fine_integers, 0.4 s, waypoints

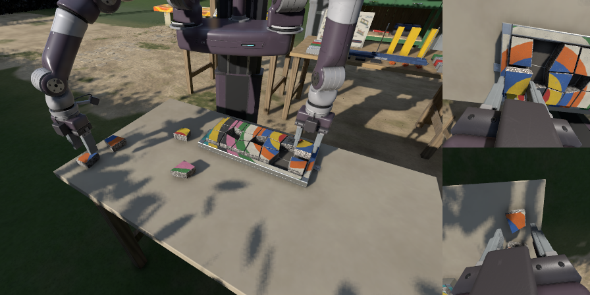R 536 -404 866, 0 -1 -100, -18 -98 1, 59. L 380 306 876, 0 0 -100, -34 -94 0, 49. Base. Camera 969 162 1322, -74 -18 -64, -22 97 -1
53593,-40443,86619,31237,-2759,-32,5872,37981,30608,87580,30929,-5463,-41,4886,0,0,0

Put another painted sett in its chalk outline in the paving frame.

53315,-40668,84626,31212,-3031,-48,5872,37607,30385,86053,30930,-5464,-35,3696,4,25,1
